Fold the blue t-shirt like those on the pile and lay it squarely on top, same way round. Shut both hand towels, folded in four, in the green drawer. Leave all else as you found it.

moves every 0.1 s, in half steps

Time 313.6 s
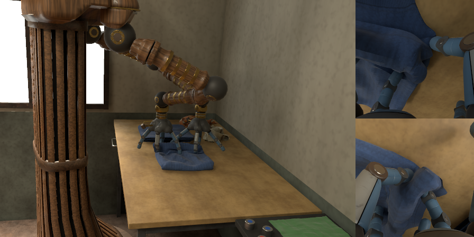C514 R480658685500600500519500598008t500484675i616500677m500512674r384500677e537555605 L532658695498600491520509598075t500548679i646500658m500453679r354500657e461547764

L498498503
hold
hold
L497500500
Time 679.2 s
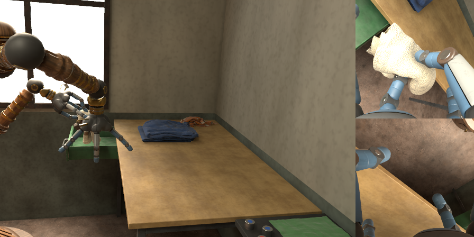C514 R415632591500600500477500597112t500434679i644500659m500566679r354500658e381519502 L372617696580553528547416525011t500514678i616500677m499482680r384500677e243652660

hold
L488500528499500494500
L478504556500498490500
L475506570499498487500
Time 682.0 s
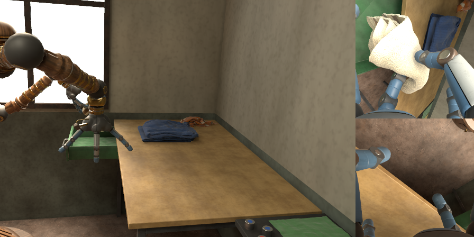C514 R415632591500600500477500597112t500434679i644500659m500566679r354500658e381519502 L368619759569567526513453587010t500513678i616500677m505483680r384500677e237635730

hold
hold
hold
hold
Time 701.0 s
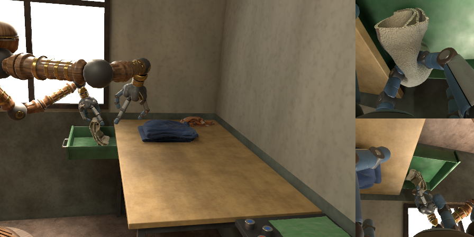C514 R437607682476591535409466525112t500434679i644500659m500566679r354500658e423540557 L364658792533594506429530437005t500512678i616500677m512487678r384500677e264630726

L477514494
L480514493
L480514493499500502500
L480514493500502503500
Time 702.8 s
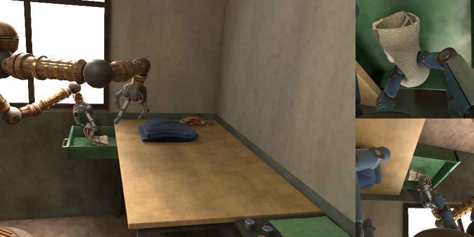C514 R437607682476591535409467525112t500434679i644500659m500566679r354500658e423540557 L355667789529595506426527439006t500512678i616500677m512487678r384500677e258635721

L490508498499502502500
L490510498499500502500
L490512498499500502500
L490512500
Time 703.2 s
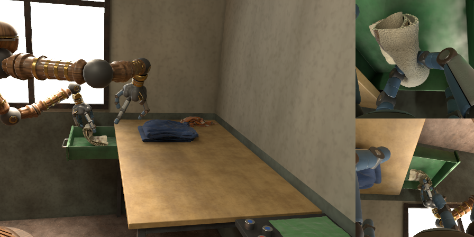C514 R437607682476591535409466525112t500434679i644500659m500566679r354500658e423540557 L353668788527596507424526440006t500512678i616500677m512487678r386497677e258636720

L490514500496500499500
L499498502498500499500
L500498503497500498500
hold
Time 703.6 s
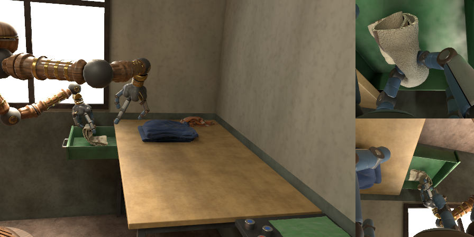C514 R437607682476591535409467525112t500434679i644500659m500566679r354500658e423540557 L353668788526596509424526441006t500512678i616500677m512487678r385499677e258636720

hold
hold
hold
hold
hold
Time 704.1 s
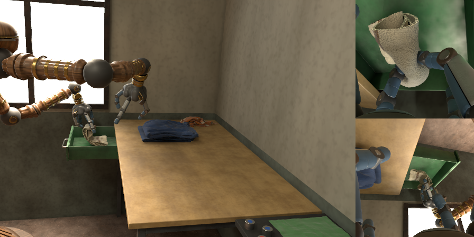C514 R437607682476591535409467525112t500434679i644500659m500566679r354500658e423540557 L353668788526596508424526441006t500512678i616500677m512487678r386499677e258636721

L497500500496500499500
L498502496493500500500
L499502492
L496502488496500499500
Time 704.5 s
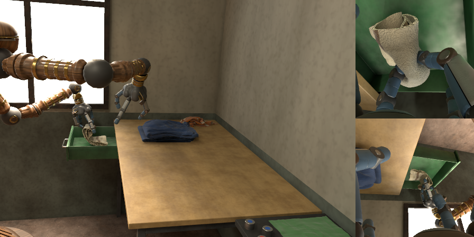C514 R437607682476591535409467525112t500434679i644500659m500566679r354500658e423540557 L353668787526596506423524440006t500512678i616500677m512487678r384499677e259635721

L498500486497502500500
L499498487497502500500t500492496i499500500m488513493
L498498489496500502500
L494500491496500502500t500494497m488510495r501500500
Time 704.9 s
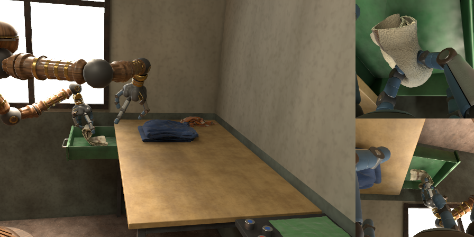C514 R437607682476591535409467525112t500434679i644500659m500566679r354500658e423540557 L353669784525597504423522440006t500513678i615500677m512487678r384500677e259636720

L495502494t500496498i501500500m488508497r499500500
L492506497t500495497m488509496
L492508497499500502500t500492496m488512494r499500500
L492508497t500490494m490514492
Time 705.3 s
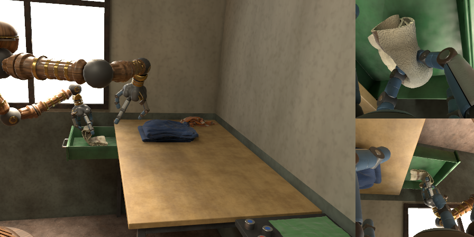C514 R437607682476591535409467525112t500434679i644500659m500566679r354500658e423540557 L352670783523597502422520440008t500514679i616500677m510486678r383500677e258636720

L494508498t500489494m490516491
L494510498t500488493m490518490r501500500
L494510498t500488493
L494510498
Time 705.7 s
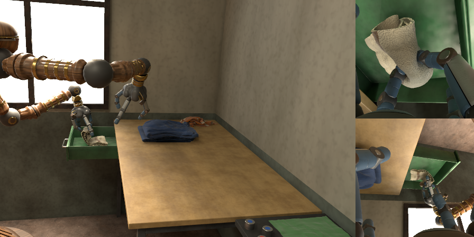C514 R437607682476591535409467525112t500434679i644500659m500566679r354500658e423540557 L351673783523597502422520440007t500513679i616500677m510486678r385500677e258637719

L495510497t500490494i499500500m490515491
L497510498t500493496m490510495
L496508499502500501500t500495497i501500500m490508496r499500500
L496508499t500494497m490509496
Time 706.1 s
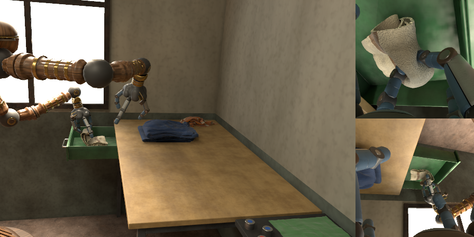C514 R437607682476591535409467525112t500434679i644500659m500566679r354500658e423540557 L351675783523597503422520441008t500514679i616500677m510486678r384500677e257637718

L496508499499502502500t500492496i501500500m490511494
L494510498t500490495i499500500m490514493
L496508499t500489494m490516491r501500500
L496510499500500500500t500488493m490518490
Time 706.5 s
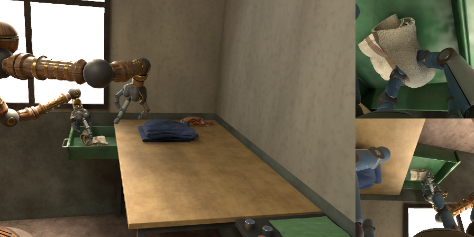C514 R437607682476591535409467525112t500434679i644500659m500566679r354500658e423540557 L350677783522598502421519441008t500513679i616500677m510486678r384500677e257638718

L496510499502502501500
L494510498t500488493
L496510499500502500500
L496510499t500491495i499500500m490514493
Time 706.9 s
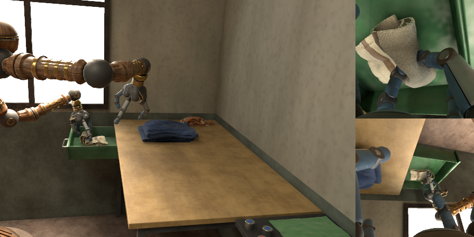C514 R437607682476591535409467525112t500434679i644500659m500566679r354500658e423540557 L350680783521598502420519443007t500513679i616500677m510486678r385500677e256638717

L496510499t500495497m490508496
L496508499500502500500i501500500r499500500
Lt500493496m490509495
L498502499t500492496m491512494
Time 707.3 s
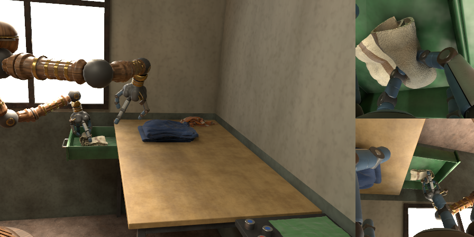C514 R437607682476591535409467525112t500434679i644500659m500566679r354500658e423540557 L349681782521598502419519444009t500514679i616500677m509486679r384500677e256638717

L498500499t500490495m491513493
Lt500489494i499500500m491515492
Lt500488494m491517491r501500500
Lt500488493m491519490
L500500500501500498500t500490494m491515492
L503500502503500495500t500494496i499500500m491510495r501500500
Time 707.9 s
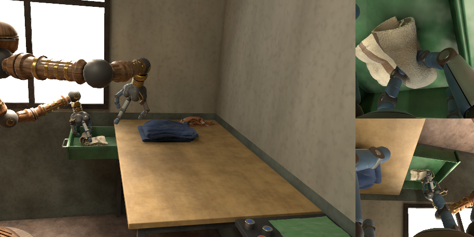C514 R437607682476591535409467525112t500434679i644500659m500566679r354500658e423540557 L349682782522598502420519444007t500514679i615500677m509486679r385500677e256639717

L508500503503500492500t500494497i501500500m491509496r499500500
L508500503501500491500i502500499r498500499
L509502501501500491500t500491496m491512494
L509502501504500491500t500490494i500501500m491514492
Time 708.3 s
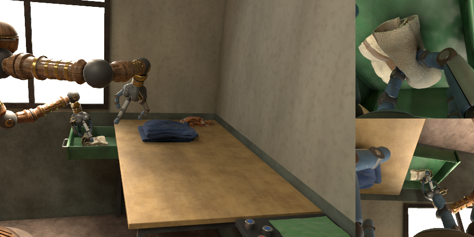C514 R437607682476591535409467525112t500434679i644500659m500566679r354500658e423540557 L352682783527596504421525444009t500514679i617500676m509486679r383500676e255639715

L507502500504500491500t500489494i499500501m491517491r501500500
L506500502503500492500t500488493m491519489r501500501
L508500503503500492500t500490495m491515492
L508500503504500491500t500494497m491510495r501500501
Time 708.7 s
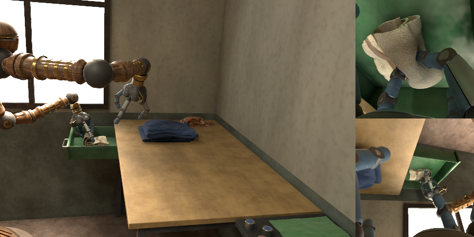C514 R437607682476591535409467525112t500434679i644500659m500566679r354500658e423540557 L354682784533594506422531445008t500513679i616500677m509485679r384500677e254641714

L509502501502500490500i501500499r499500500
L509500501501500491500
L508500503503500492500
L508500503504500491500i501500499m491512494
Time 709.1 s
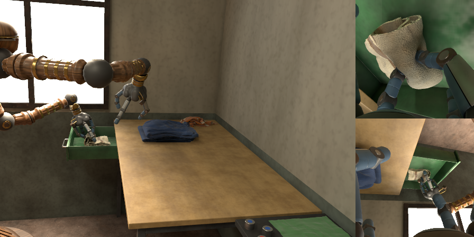C514 R437607682476591535409467525112t500434679i644500659m500566679r354500658e423540557 L357682784539592508424537446009t500513679i617500676m509485680r383500677e253642712

L507502500502500490500t500492496m491514493
L507500500501500491500t500491495i500500501m491515492r501500500
L508500503503500492500t500490494i499500501m491517490
L508500503504500491500t500489494m491519489r501500500
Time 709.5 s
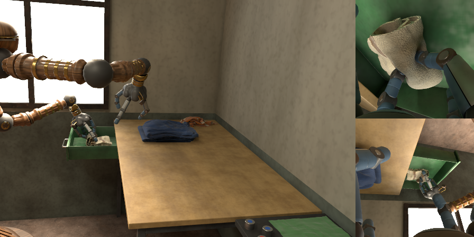C514 R437607682476591535409467525112t500434679i644500659m500566679r354500658e423540557 L359683785545589510427543447008t500512678i617500677m509485680r384500677e251643710

L509500501502500490500t500493496i498500501m491514493r501500500
L509500501501500491500t500495498m491511495
L508500503503500492500i501500499r499500500
L508500503504500491500t500495497i502500499r498500499
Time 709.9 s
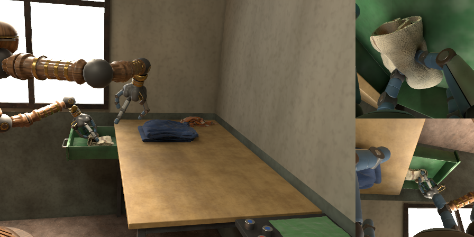C514 R437607682476591535409467525112t500434679i644500659m500566679r354500658e423540557 L362683785550586511429548448009t500513679i616500677m508484680r384500677e250643709

L509500501502500490500t500493496m492513493
L507498500501500491500t500492495i501500500m492516491
L507498500503500492500t500490495i499500500m492518490r501500500
L508500503504502491500t500491495i498500501m492517491r501500501
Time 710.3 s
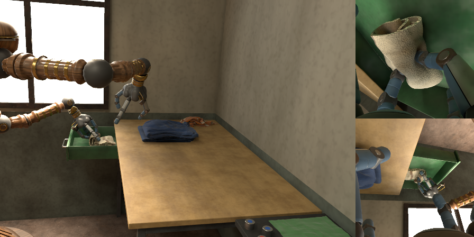C514 R437607682476591535409467525112t500434679i644500659m500566679r354500658e423540557 L364683786556582513432554450008t500512678i617500677m508484680r383500676e249644707

L509500501502502490500t500495497m492512494
L508500503501500491500t500494497m492513493
L509498501501500491500t500495498i501500499m492512494r499500500
L509498501502500490500i502500499
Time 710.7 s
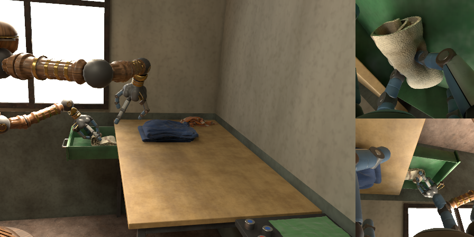C514 R437607682476591535409467525112t500434679i644500659m500566679r354500658e423540557 L367683786561578513436559451009t500512679i616500677m508483680r383500677e249645706

L508500503504500491500r498500499
L506498502503500492500
L509498501501500491500t500494497m492514493r500500499
L509498501502502490500m492513494
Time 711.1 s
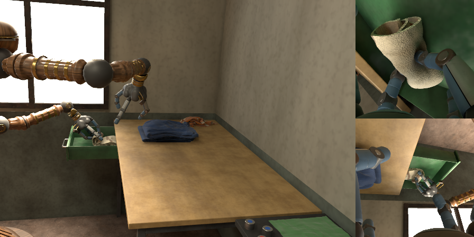C514 R437607682476591535409467525112t500434679i644500659m500566679r354500658e423540557 L369683787566574515439564452009t500512679i618500676m508483681r382500676e248645705

L508498503504502491500
L503498502502500494500t500493496m492515492
L500500500t500492496i499500501m492517491r501500501
Lt500493496i498500501m492516492
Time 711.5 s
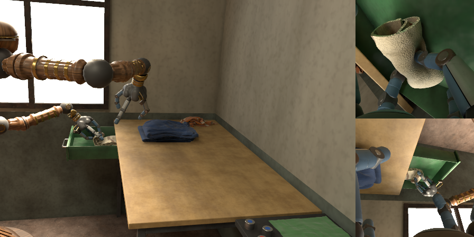C514 R437607682476591535409467525112t500434679i644500659m500566679r354500658e423540557 L370683787568571515441566453009t500512679i618500676m508483681r382500676e248646704

Lt500495497m492513493
Li500500499r499500500
hold
Lt500493496i501500499m492515492
L500498500t500492496m492517491r501500500
Lt500491495i499500501m492519490r502500501
Lt500492496m492517491r502500501
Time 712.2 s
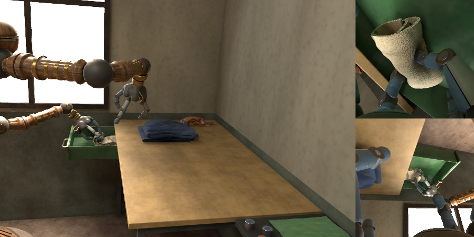C514 R437607682476591535409467525112t500434679i644500659m500566679r354500658e423540557 L371683787568571515441566453009t500512678i617500676m508483681r383500676e248646704

Lt500495497m492513493
Li501500500r500500499
Lr499500499
Lt500504500i496500502m494497501r501500500
Li496500502r503500501
Lt500504500m494497501
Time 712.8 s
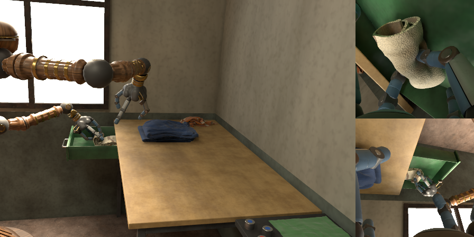C514 R437607682476591535409467525112t500434679i644500659m500566679r354500658e423540557 L371683787568571515441566453015t500516679i615500678m504481682r384500677e248646704

Lt500505500m496497500
L498500499t500505500i499500500m497497500r503500501
Lt500505500m498497500
Lt500505500m499499500
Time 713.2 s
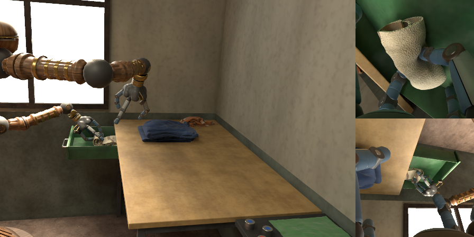C514 R437607682476591535409467525112t500434679i644500659m500566679r354500658e423540557 L371683787569571515441566453025t500522679i613500678m501477682r388500678e248646704

Lt500505500i498500500m499500499r502500500
Lt500505500
Lt500505500i498500501m500501499r502500500
Lt500505499m500502498r503500501
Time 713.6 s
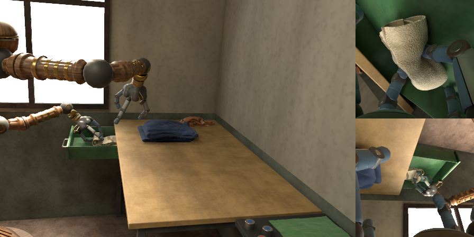C514 R437607682476591535409467525112t500434679i644500659m500566679r354500658e423540557 L371683787569571515441566453030t500527679i611500678m500478681r390500678e248646704

Lt500505499r503500501
Lt500505499i499500500m500502498r503500501
Lt500506499
Lt500507500r502500500
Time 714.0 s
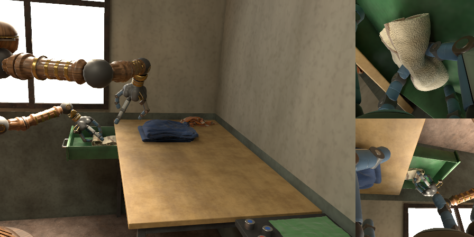C514 R437607682476591535409467525112t500434679i644500659m500566679r354500658e423540557 L371683787569571515441566453035t500535677i610500679m500480679r393500679e248646704

Lt500508501
Lt500509501
Lt500506501r501500500
hold
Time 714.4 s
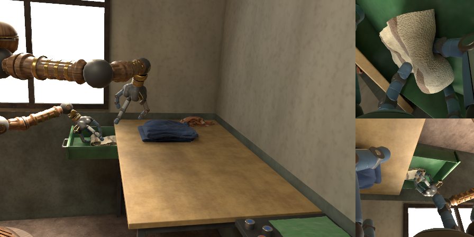C514 R437607682476591535409467525112t500434679i644500659m500566679r354500658e423540557 L371683787569571515441566453044t500544678i610500679m500480679r395500679e248646704

hold
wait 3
L499498502500502500500
L502498501501504506500
L502496501501504508500
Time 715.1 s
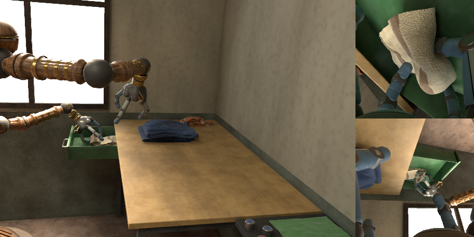C514 R437607682476591535409467525112t500434679i644500659m500566679r354500658e423540557 L371683787568572514440565454044t500544679i610500679m500480679r396500679e248645705

L503496502500504510500
L503498502501506513500
L504498501501506513500
L503496502501506513500
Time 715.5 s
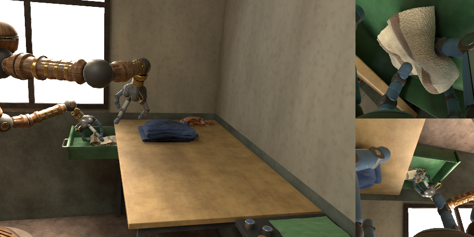C514 R437607682476591535409467525112t500434679i644500659m500566679r354500658e423540557 L372683788562578512433560457044t500544679i610500679m500480679r396500679e252643710

L503498502501506513500
L503496502502508514500
L503498500501508516500
L503496502501506516500
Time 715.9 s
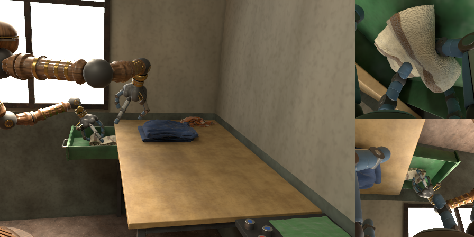C514 R437607682476591535409467525112t500434679i644500659m500566679r354500658e423540557 L373683788555583511425554461044t500544679i610500679m500480679r396500679e256640715

L502498501501506516500
L502496501501508516500
L502498501501508516500
L502496501501508516500
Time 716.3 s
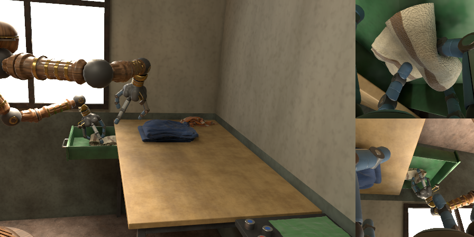C514 R437607682476591535409467525112t500434679i644500659m500566679r354500658e423540557 L373683788545589509417545466044t500544679i610500679m500480679r396500679e260636720

L502498501501508516500
L502498501500506514500
L500498500500506514500
L497498500500506514500
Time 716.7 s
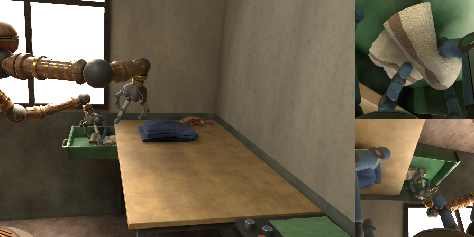C514 R437607682476591535409467525112t500434679i644500659m500566679r354500658e423540557 L374683788534594507410534471044t500544679i610500679m500480679r396500679e265631724

L499500502500504514500
L498504499498504513500
L500504500498504513500
L497504500498504513500
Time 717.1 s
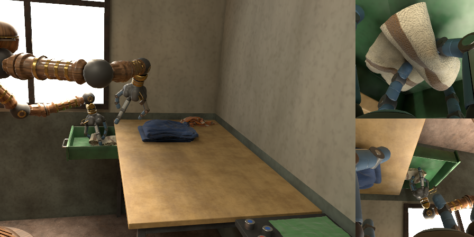C514 R437607682476591535409467525112t500434679i644500659m500566679r354500658e423540557 L374684788524597505406524474044t500544679i610500679m500480679r396500679e270626727

L499502502499504512500
L497504500499502509500
hold
hold
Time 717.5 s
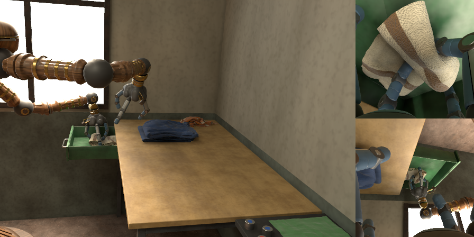C514 R437607682476591535409467525112t500434679i644500659m500566679r354500658e423540557 L374685789517598503405518476044t500544679i610500679m500480679r396500679e273623729

hold
hold
Lt500508500
hold
Lt500508500
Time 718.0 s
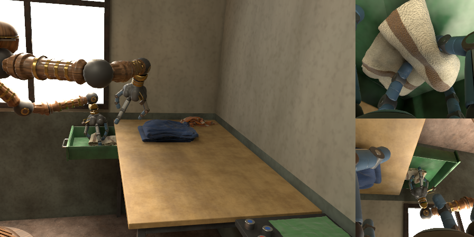C514 R437607682476591535409467525112t500434679i644500659m500566679r354500658e423540557 L374685789518598504405518476051t500551679i610500679m500480679r396500679e273623729

Lt500507500
hold
hold
hold
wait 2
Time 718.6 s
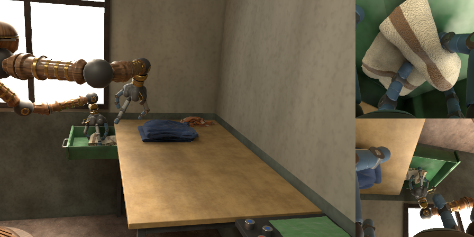C514 R437607682476591535409467525112t500434679i644500659m500566679r354500658e423540557 L374685789518598504405518476057t500557679i610500679m500480679r396500679e273623729

L496498499499500502500
L492498497
L490496498499500504500
L487498498
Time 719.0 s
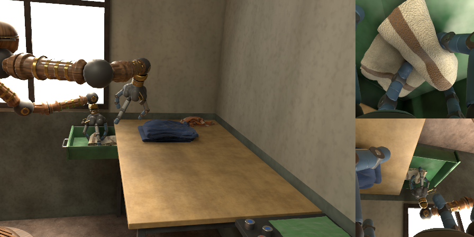C514 R437607682476591535409467525112t500434679i644500659m500566679r354500658e423540557 L372685788515599503404515476057t500557679i610500679m500480679r396500679e273623730

L488496496499500504500
L488498496499500504500
L490496498499500504500
L488496496498500506500
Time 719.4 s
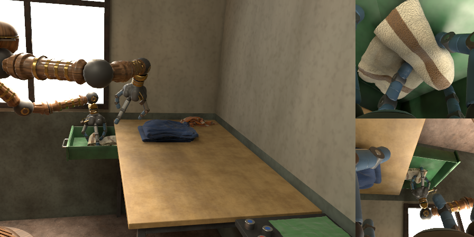C514 R437607682476591535409467525112t500434679i644500659m500566679r354500658e423540557 L370685788512599502404512475057t500557679i610500679m500480679r396500679e273623730

L488494496498500506500
L488496496499500504500
L487496498499500504500
L487494498498500506500
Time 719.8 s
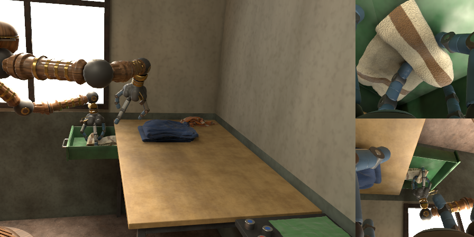C514 R437607682476591535409466525112t500434679i644500659m500566679r354500658e423540557 L367684787508600502403508475057t500557679i610500679m500480679r396500679e273623730

L488492496498500506500
L488494496498500506500
L490494498499500504500
L490492498499500504500
